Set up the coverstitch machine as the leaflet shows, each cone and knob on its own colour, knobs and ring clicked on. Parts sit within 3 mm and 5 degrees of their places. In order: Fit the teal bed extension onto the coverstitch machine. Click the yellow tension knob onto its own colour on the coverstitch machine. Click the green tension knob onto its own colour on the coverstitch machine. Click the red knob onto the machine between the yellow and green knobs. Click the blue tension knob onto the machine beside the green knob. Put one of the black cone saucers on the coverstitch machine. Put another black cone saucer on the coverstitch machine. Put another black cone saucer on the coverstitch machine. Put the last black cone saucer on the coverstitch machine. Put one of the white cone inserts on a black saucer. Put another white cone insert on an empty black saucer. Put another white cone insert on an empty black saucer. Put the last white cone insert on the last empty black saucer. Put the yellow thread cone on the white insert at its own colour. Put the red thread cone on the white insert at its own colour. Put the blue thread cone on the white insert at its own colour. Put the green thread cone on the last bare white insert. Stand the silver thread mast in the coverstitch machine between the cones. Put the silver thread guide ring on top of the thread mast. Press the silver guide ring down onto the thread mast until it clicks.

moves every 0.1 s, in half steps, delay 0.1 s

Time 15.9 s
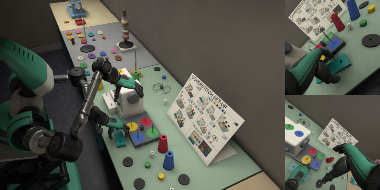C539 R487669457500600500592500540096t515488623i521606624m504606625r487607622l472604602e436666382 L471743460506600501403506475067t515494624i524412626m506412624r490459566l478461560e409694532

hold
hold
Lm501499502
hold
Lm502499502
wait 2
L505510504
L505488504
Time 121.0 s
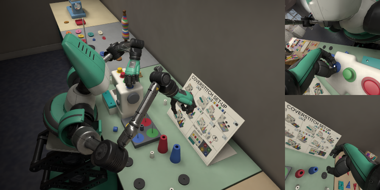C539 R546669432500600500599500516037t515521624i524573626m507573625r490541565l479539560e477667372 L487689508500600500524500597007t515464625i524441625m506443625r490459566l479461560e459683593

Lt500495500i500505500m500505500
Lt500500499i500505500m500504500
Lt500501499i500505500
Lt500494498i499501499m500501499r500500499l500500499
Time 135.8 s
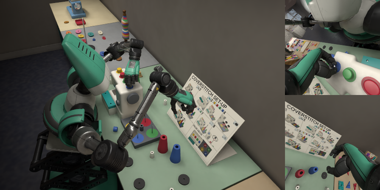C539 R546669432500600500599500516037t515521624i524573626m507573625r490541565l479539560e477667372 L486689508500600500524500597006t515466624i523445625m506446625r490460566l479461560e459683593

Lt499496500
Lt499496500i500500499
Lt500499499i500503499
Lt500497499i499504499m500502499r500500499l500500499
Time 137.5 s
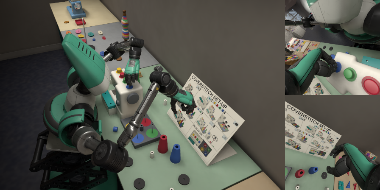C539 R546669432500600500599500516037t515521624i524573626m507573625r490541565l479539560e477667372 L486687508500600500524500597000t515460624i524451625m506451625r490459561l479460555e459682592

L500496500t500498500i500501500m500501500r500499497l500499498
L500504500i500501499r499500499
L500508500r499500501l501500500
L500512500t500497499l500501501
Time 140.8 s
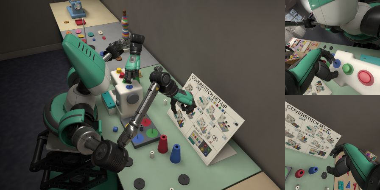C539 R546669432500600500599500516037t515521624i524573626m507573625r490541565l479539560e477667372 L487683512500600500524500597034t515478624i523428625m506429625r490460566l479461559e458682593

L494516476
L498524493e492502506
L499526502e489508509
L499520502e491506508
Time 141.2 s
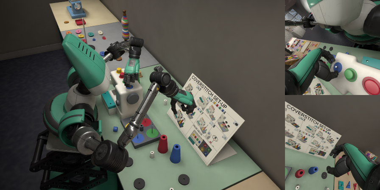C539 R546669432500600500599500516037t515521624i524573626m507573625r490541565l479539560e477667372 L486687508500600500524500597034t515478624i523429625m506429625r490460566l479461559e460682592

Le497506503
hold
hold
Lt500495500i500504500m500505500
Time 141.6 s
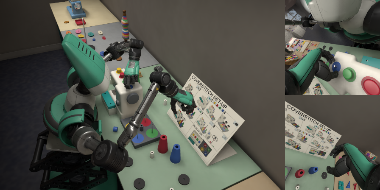C539 R546670432500600500599500516037t515521624i524573626m507573625r490541565l479539560e477667372 L486689508500600500524500597034t515478624i523429625m506429625r490460566l479461559e459683593

hold
Lt500495500i500505500m500505500
Lt500495500i500505500m500505500
Lt500496500i500505500m500505500
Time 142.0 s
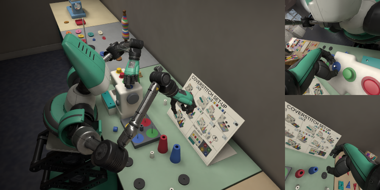C539 R546669432500600500599500516037t515521624i524573626m507573625r490541565l479539560e477667372 L486689508500600500524500597024t515473624i523433625m506434625r490460566l479461559e459683593

Lt500496500i500505500m500505500
Lt500496500i500505500m500505500
Lt500496500i500505500m500505500
Lt500495500i500505500m500505500
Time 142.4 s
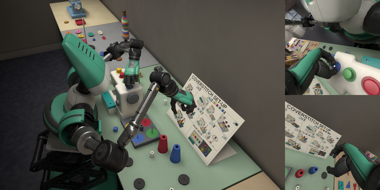C539 R546669432500600500599500516037t515521624i524573626m507573625r490541565l479539560e477667372 L486689508500600500524500597014t515468624i523439625m506439625r490460566l479461559e459683593

Lt500495500i500505500m500505500
Lt500495500i500505500m500505500
Lt500495500i500505500m500506500
Lt500495500i500505500
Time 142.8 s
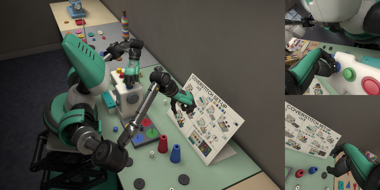C539 R546669432500600500599500516037t515521624i524573626m507573625r490541565l479539560e477667372 L486689508500600500524500597002t515463625i523445626m506446626r490460566l479461559e459683593

Lt500497499i500502499m500501499r500500499
Lt500497498r500499498l500500498
Lr500500497
Lt500494499i500503500m500502500r500500497l500500498
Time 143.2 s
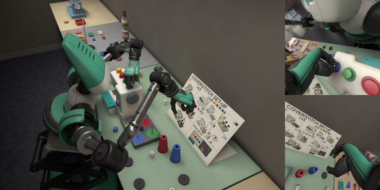C539 R546669432500600500599500516037t515521624i524573626m507573625r490541565l479539560e477667372 L486689508500600500524500597000t515461624i524447625m506448625r490460565l479461558e459683593

Lr500500497l500499498
Lr500499498
Li499503499
L500498497
L500496497
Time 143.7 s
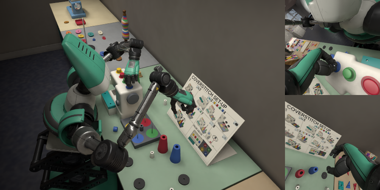C539 R546669432500600500599500516037t515521624i524573626m507573625r490541565l479539560e477667372 L486688508500600500524500597000t515460625i524448626m506450625r490459562l478460556e459683593

L501494498
L500492500
Lt500495498i499502499m500502499
Lm500501499
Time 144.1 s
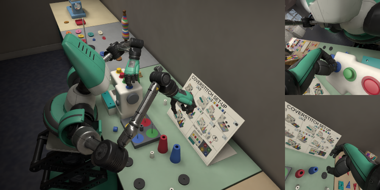C539 R546669432500600500599500516037t515521624i524573626m507573625r490541565l479539560e477667372 L486688508500600500524500597000t515459625i524449625m507450625r490459562l478460556e459682593

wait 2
Lm499502500
L500498500t501492498i500504499m499504499r500500499l501500499
L500494500t501491497m499504498r500499497l500499498
L500492500t501495499i500502500m500502499
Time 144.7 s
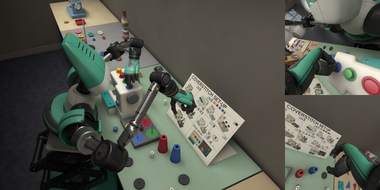C539 R546669432500600500599500516037t515521624i524573626m507573625r490541565l479539560e477667372 L486687508500600500524500597000t515458624i524450625m506450625r490459561l479460555e459682593

L498492499t500496499
L498498499i499502499r499500500l501501500
L498506499t500497499i499502499m500501499r500500502l501501501
L500514500t500496499r500501503l501501502
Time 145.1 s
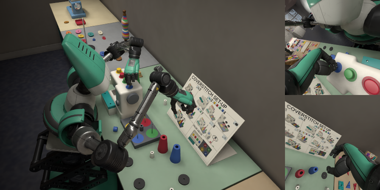C539 R546669432500600500599500516037t515521624i524573626m507573625r490541565l479539560e477667372 L486686507500600500524500597000t515459625i524450626m506450625r490458559l478459554e460682592

L500514500
L500510500t500495498m500502499r500500501
L500508500t501492498i499503499m500505499r500500499l500500499
Lr500499498
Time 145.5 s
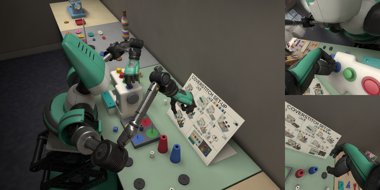C539 R546669432500600500599500516037t515521624i524573626m507573625r490541565l479539560e477667372 L486688508500600500524500597000t515458624i524450625m506450625r490459562l479460556e459683593

Lr500499498l500499498
Lm499504498r500499498
hold
Rt500496501i499505501m499496498 Ll500500499
Rt500486502i497515502m498483487
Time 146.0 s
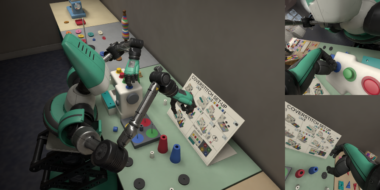C539 R546669432500600500599500516037t515521624i524574626m507573625r490541565l479539560e477667372 L486688508500600500524500597000t515458625i523450625m506451626r490458559l478459554e459683593

Rt500475501i495525500m499471467
Rt500472498i494526497m500476458
Ri494517496m501488464
Rt500490497
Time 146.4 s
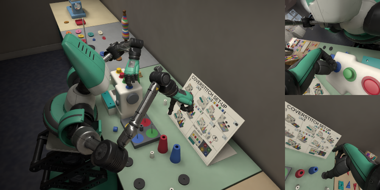C539 R546669432500600500599500516058t515498626i519598626m505545594r490541565l479539560e477667372 L486688508500600500524500597000t515458625i523451625m506451626r490458559l478459553e459683593

Rm501500492
hold
Li500502499
hold
L500506500
L500486500i499503499
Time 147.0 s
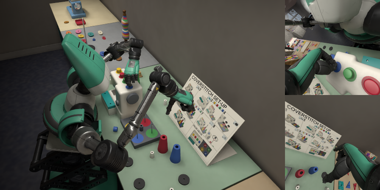C539 R546669432500600500599500516071t515488623i516604624m506543574r490541565l479539560e477667372 L486688508500600500524500597000t515458625i524451625m506451626r490458559l478459553e459683593

L500464500500498500500
L508444506500490500500t500496499i499501500m500501499
L513436519500480500500r500501502l501501502e493466496
L520446530500470500500r500501503
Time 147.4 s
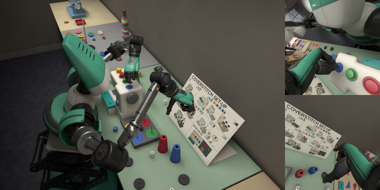C539 R546670432500600500599500516071t515488623i516604624m506543574r490541565l479539560e477667372 L486684508500600500523500597000t515457625i524451625m506450626r490458559l478459553e460680591

L524460536500464500500l501501503
L527476539500460500500t501496498i500502499r500500502l500500502
L529482540500458500500r500500502
L529488537500458500500t500498499i500501499m500501499l500500501
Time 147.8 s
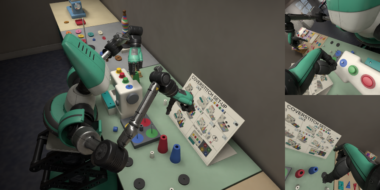C539 R546669432500600500599500516071t515488623i516604624m506543574r490541565l479539560e477667372 L491673515500600500498500600000t515458625i524450626m506450626r490459562l479460556e456676593

L529490537501460498500t500496499m500502499
L527494539501460498500
L529494540500458500500t501495499i499502500r500500499l500500499
L529496540500458500500e475494511
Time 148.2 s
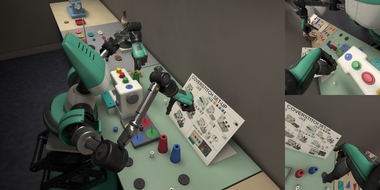C539 R546669432500600500599500516071t515488623i516604624m506543574r490541565l479539560e477667372 L497671522500600500470500595000t515458625i524450625m506449625r490459563l479460557e451676596

L529496537501460498500t500497499i499502499m500502499e475494511
L529498537501460498500t500498499m500501499l501500500e477494509
L529498537500460500500i500501499r500500501l501500501
L527500539500458500500t501496499m500502499
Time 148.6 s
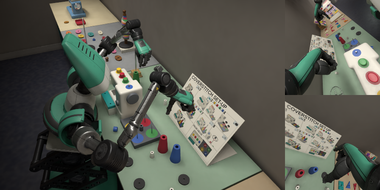C539 R546669432500600500599500516071t515488623i516604624m506543574r490541565l479539560e477667372 L502670529500600500446500584000t515458625i524450625m506449626r490459562l478460556e446675598

L527498539501458498500t501495498i499502499r499500500
L527498539503458500500r499500499l500500499
L527498539502460501500r500500498
L529500537500460500500
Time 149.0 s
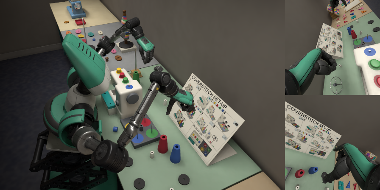C539 R546669432500600500599500516071t515488623i516604624m506543574r490541565l479539560e477667372 L509670538500600500422500562000t515457624i524449625m507449625r490459563l479460557e443675599

L529500537501460498500l500499499
L529500537501460498500
L527498539500458500500
L527500539500458500500
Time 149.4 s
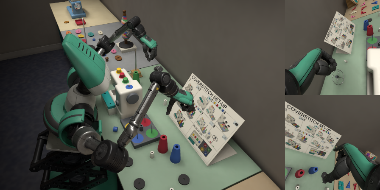C539 R546669432500600500599500516071t515488623i516604624m506543574r490541565l479539560e477667372 L514670545500600500409500542000t515458624i523449625m507449625r490459561l479460556e443675600

L529500537501460498500i500502500m499502499r500500499e501488496
L527500536503460500500e501488496
L526498535500462500500e505488494
L523500532500466500500
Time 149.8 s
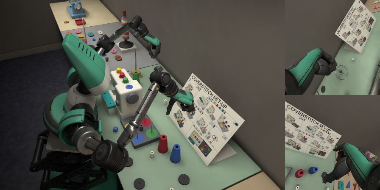C539 R546669432500600500599500516071t515488623i516604624m506543574r490541565l479539560e477667372 L521670554500600500401500510000t515457624i524449626m506449625r490459561l478460555e443673599

L519500527501472498500i499502499
L516500521503478500500
L511500515500482500500i499502499
L506500508500490500500
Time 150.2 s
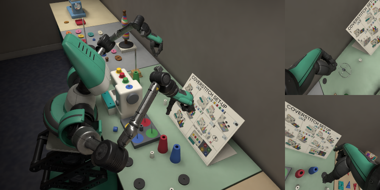C539 R546669432500600500599500516071t515488623i516604624m506543574r490541565l479539560e477667372 L525670560500600500401500489000t515457624i524450625m506449625r490459560l478460555e444672598

hold
hold
hold
B499500500
B494497500
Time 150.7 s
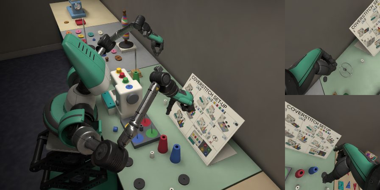C539 R546669432500600500599500516071t515488623i516604624m506543574r490541565l479539560e477667372 L526670561500600500401500485000t515457624i524449625m506449625r490459560l478460555e445672598

B484493500
B473488500
B462484500
B453480500
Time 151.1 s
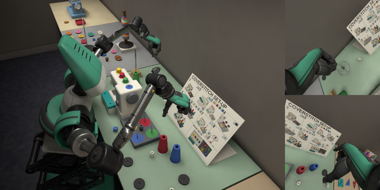C539 R540670428500600500599500516071t515488623i516604624m506543574r490541565l479539560e472667369 L520671557500600500401500485000t515457624i524449625m506449625r490459560l478460555e440672595

B446477500
B441475500
B437473500
Lt501496499 B435472501
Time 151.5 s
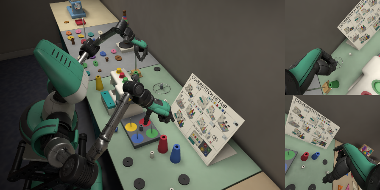C539 R519670415500600500599500516071t515488623i516604624m506543574r490541565l479539560e452667357 L499670544500600500401500485000t515457624i524449625m506449625r490459560l478460555e421672582

B435472501
B437473500
B441475500
L502500501 B447478500
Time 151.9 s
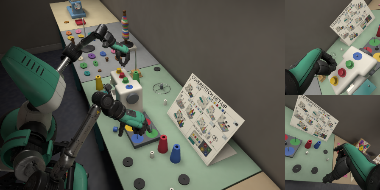C539 R495669400500600500599500516071t515488623i516604624m506543574r490541565l479539560e428667342 L474670529500600500401500485000t515458624i524449625m506449625r490459560l478460555e396672567

B455481500
B464485500
B474489500
B485493500
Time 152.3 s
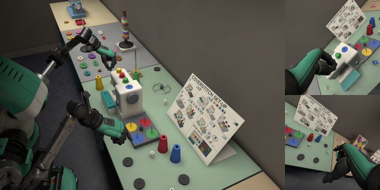C539 R478669390501600500599499516071t515488623i516604624m506543574r490541565l479539560e411667331 L458670519500600500401500485000t515458624i524449625m506449625r490459560l478460555e378672557

hold
hold
hold
hold
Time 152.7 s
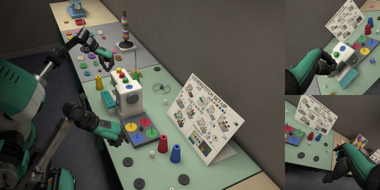C539 R477670389500600500599500516071t515488623i516604624m506543574r490541565l479539560e407667329 L457670517500600500401500485000t515458624i524449625m506449625r490459560l478460555e375672554

hold
hold
hold
hold
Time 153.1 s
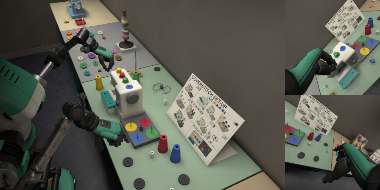C539 R477669389500600500599500516071t515488623i516604624m506543574r490541565l479539560e407667329 L456670517500600500401500485000t515458624i524449625m506449625r490459560l478460555e375671554

hold
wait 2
R496512517500492500500t500510502i499496501
R495526537502484501500t500516502i499491501
R493540555502476501500t500517502i499488501
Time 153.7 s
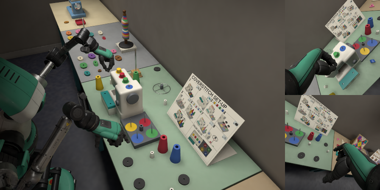C539 R477669389500600500599500516070t515488623i515604624m506543574r490541565l479539560e407667329 L456670517500600500401500485000t515458624i524449625m506449625r490459560l478460555e375671554

R493544564503472500500t500513500i500492499
R491554576503466500500t500511500
R489560585504462501500t500512500i500494499e522514514
R489564590503460503500t500505500i500490500e524510518
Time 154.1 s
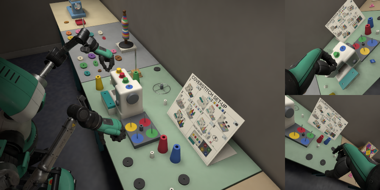C539 R475678401500600501594500533045t515507625i515590626m506543574r490541565l479539560e410670330 L456670517500600500401500485000t515458624i524449625m506449625r490459560l478460555e375672554

R488564592503460503500t500503500i500487500
R488564592503460503500t500502500i500495500
R488566592504460501500i500496500
R490566593504460501500
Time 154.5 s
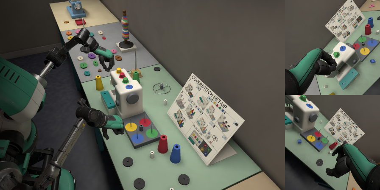C539 R473692421497600503580501560031t515515625i515578625m506543574r490541565l479539560e416673335 L456670517500600500401500485000t515458624i524449625m506449625r490459560l478460555e375671554

R488564592503460503500i501495500m500500499l500500499e539516543
R489564590503460503500t500501500i500499500m499500500l501500500e538516548
R491564592503462503500
R491564592503462503500m500500501
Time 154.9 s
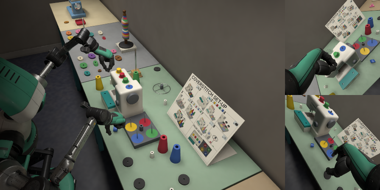C539 R470706440495600503560500580028t515517625i515575625m506543574r490541565l479539559e424676343 L456670517500600500401500485000t515458624i524449625m506449625r490459560l478460555e375672554

R489562590503460503500
R489562588502462501500
R489560585502464501500e530530573
R491552576502468501500e523526569
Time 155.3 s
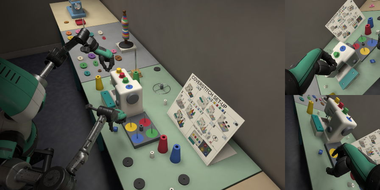C539 R468719458492600503536500593028t515517625i515576625m506543574r490541565l479539559e432683357 L456670517500600500401500485000t515458624i524449625m506449625r490459560l478460555e375672554

R493544562502474501500e518526562
R494534547502480501500e513524550
R496526536502484501500e508518538
R498512521 Lt500496498
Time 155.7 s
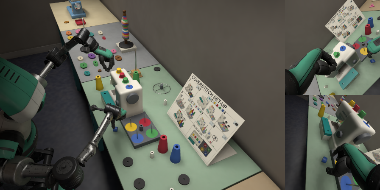C539 R466728472490599501517500599028t515517625i515576625m506543575r490541565l479539559e436688370 L456670517500600500401500485000t515458624i524449625m506449625r490459560l478460555e375672554

hold
hold
R500500497500500500500
hold
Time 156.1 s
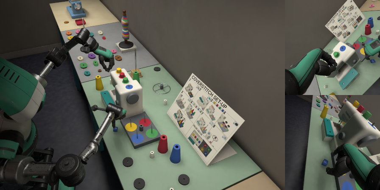C539 R466730474489599501513500599028t515517625i515576625m506543575r490541565l479539559e437689373 L456670517500600500401500485000t515458624i524450625m506449625r490459560l478460555e375671554

hold
R499514504
R497532510500502500500
R495550512500504500500
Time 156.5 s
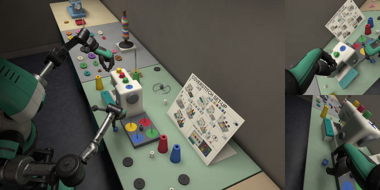C539 R466730474489599501513500599028t515517625i515576625m506543575r490541565l479539559e437690373 L456670517500600500401500485000t515458624i524450625m506449625r490459560l478460555e375671554

R497552510
R498548506
R497540503
R499532502
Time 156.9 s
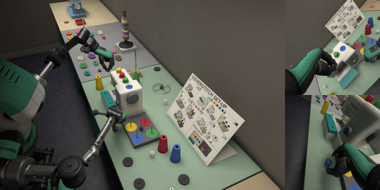C539 R465740476489599502514500599028t515517625i515576625m506543575r490541565l479539559e437694374 L456670517500600500401500485000t515458624i524450625m506449625r490459560l478460555e375671554

R499522502e500504500
R500512500
hold
hold
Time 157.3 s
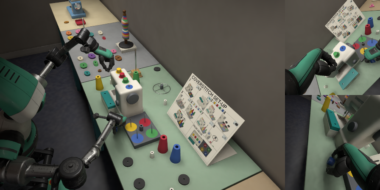C539 R465746477489599502514500599028t515517625i515576625m506543575r490541565l479539559e437696374 L456670517500600500401500485000t515458624i524450625m506449625r490459560l478460555e375671554

hold
Rt500506500i500495500
hold
Ri500495500
Rt500505500i500495500
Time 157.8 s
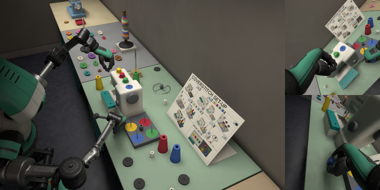C539 R465746477489599502514500599021t515522625i515573625m506543575r490541565l479539559e437696374 L456670517500600500401500485000t515458624i524450625m506449625r490459560l478460555e375671554

Rt500505500i500495500
Rt500505500i500495500
Rt500506500i500494500
Rt500502499i500497499
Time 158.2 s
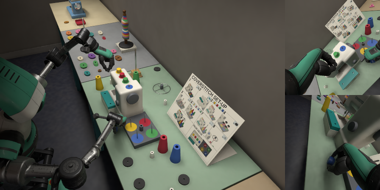C539 R465746477489599502514500599015t515526625i515569626m506543575r490541565l479539559e437696374 L456670517500600500401500485000t515458624i524450625m506449625r490459560l478460555e375671554

Rt501506498i501494498m500500498r500500499l500501499
Rt501509497i501491497m500500497r500500497l500500497 Lt500496499
hold
Rm500500497r500500497l501500497
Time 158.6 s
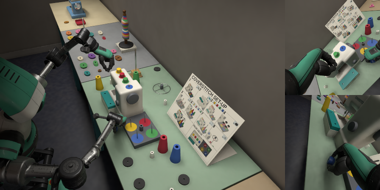C539 R465746477489599502514500599013t515527624i515567625m506544573r490541564l479539558e437696374 L456670517500600500401500485000t515458624i524450625m506449625r490459560l478460555e375671554

Rm500500497r500500497l501501497
Rm500500497
Rm500500497r499500497l500500498
R500498500m500500497r499500497l500500498
